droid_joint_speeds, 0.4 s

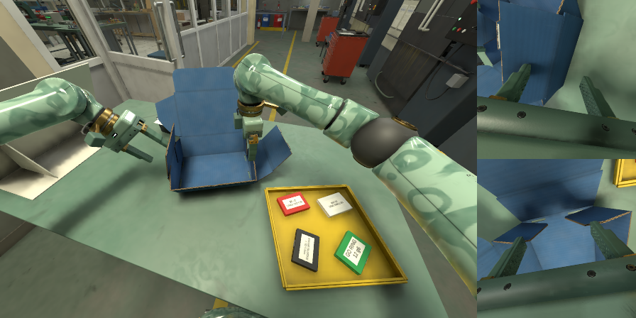R joints 94 8 -72 70 124 -130 8, 569 -33 101, 0 -1 -100, -99 -14 0, 97. L joints 99 63 -87 97 141 -79 58, 529 245 114, 8 -60 -79, -11 79 -61, 75. Torso joints 255. Base. Head 0 46. Camera 181 0 441, 69 0 -72, 0 -100 0

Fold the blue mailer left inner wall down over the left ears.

[-0.02, -0.02, 0.00, -0.02, -0.02, 0.01, -0.01, 0.32, 0.00, 0.00, 0.00, 0.00, 0.00, 0.00, 0.00, 0.32, 0.000, 0.000, 0.000, 0.000, 0.00, 0.00]
